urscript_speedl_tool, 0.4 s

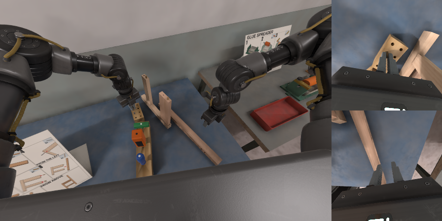R 212 528 282, 0 100 0, 78 0 63, 26. L -199 575 409, 1 100 0, 75 0 67, 6. Base. Camera 657, 0 83 56, 100 0 0

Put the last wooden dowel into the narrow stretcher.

speedl(in_tool([0.080, -0.119, 0.138, 0.01, -0.01, -0.02]), a=5) # right
rq_move(123) # right
speedl(in_tool([0.001, 0.043, -0.185, 0.00, 0.00, 0.00]), a=5) # left
rq_move(255) # left
set_base([0.000, 0.000, 0.000])
